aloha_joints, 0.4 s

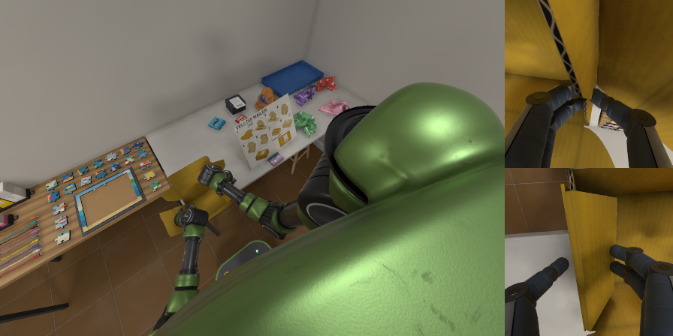R joints -18 5 85 -35 -100 -77, 476 -147 45, 0 7 -100, -3 100 7, 50, tips 0 -34 145, 12 33 147, -12 34 147. L joints -33 -7 92 -47 -77 -40, 496 71 48, 58 -17 -79, 12 99 -12, 0, tips 0 8 143, 12 -7 146, -12 -5 146. Torso joints 716. Base. Camera 85 -40 925, 41 -30 -86, -59 -80 0
[-0.582, -0.118, 1.602, -0.815, -1.350, -0.700, 0.00, 0.000, 0.008, 0.143, 0.012, -0.007, 0.146, -0.012, -0.005, 0.146, -0.316, 0.091, 1.487, -0.608, -1.741, -1.342, 0.40, 0.000, -0.034, 0.145, 0.012, 0.033, 0.147, -0.012, 0.034, 0.147, 0.716, 0.000, 0.000, 0.000]

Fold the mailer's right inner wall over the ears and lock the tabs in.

[-0.576, -0.108, 1.583, -0.806, -1.350, -0.706, 0.00, 0.000, -0.009, 0.135, 0.012, 0.010, 0.137, -0.012, 0.015, 0.135, -0.317, 0.094, 1.470, -0.616, -1.736, -1.337, 0.34, 0.000, -0.027, 0.146, 0.012, 0.032, 0.146, -0.012, 0.032, 0.147, 0.715, 0.000, 0.000, 0.000]
